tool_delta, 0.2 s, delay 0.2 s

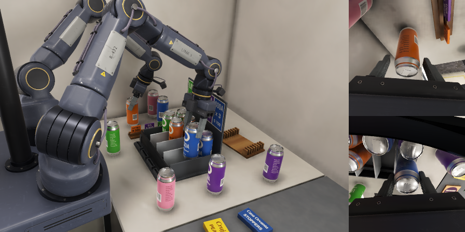R 81 483 854, -16 98 -14, 64 0 -77, 52. L -170 536 1178, -42 91 2, -4 0 -100, 73. Base. Camera 1467, 2 45 89, 100 -4 0

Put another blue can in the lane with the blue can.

R510500535500500500494 L500500500
